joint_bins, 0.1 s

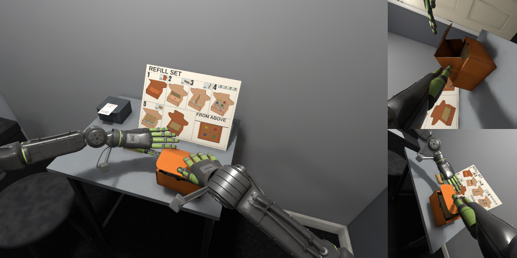R joints 84 59 -68 128 71 -71 30, 439 -155 966, 15 -3 -99, 78 62 10, 30, tips 56 104 74, 27 143 97, 4 154 102, -18 144 98, -40 123 85. L joints 76 41 -84 85 107 -21 -65, 625 76 876, 60 -24 -76, -10 93 -36, 29, tips 56 -104 74, 27 -143 96, 4 -153 102, -18 -145 97, -40 -123 85. Torso joints 326. Base. Camera 76 -218 1506, 73 19 -65, 28 -96 3

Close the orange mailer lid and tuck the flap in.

132 117 127 129 129 114 149 77 128 128 128 128 128 128 128 128 128 128 128 128 128 128 128 128 128 128 128 128 128 128 78 128 128 128 128 128 128 128 128 128 128 128 128 128 128 128 128 128 128 128
